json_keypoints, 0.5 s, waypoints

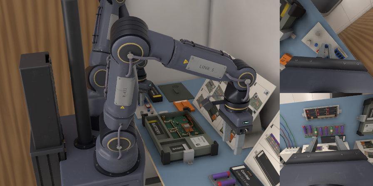R 375 -341 243, 0 0 -100, 0 100 0, 60. L 267 339 48, 0 0 -100, -69 72 0, 11. Base. Camera -84 -1099 845, 21 87 -45, 97 -25 -3
{"right": {"points": [375.0, -341.3, 363.0, 375.3, -381.0, 242.8, 375.2, -300.8, 243.1]}, "left": {"points": [266.2, 338.8, 167.6, 255.9, 350.2, 47.6, 277.3, 328.0, 47.6]}, "base": [0.0, 0.0, 0.000]}

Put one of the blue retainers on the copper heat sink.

{"right": {"points": [375.0, -340.6, 362.5, 374.8, -380.9, 242.5, 374.9, -300.7, 242.4]}, "left": {"points": [319.5, 263.3, 227.6, 311.0, 269.1, 107.6, 327.5, 257.7, 107.5]}, "base": [-0.1, 0.0, 0.000]}
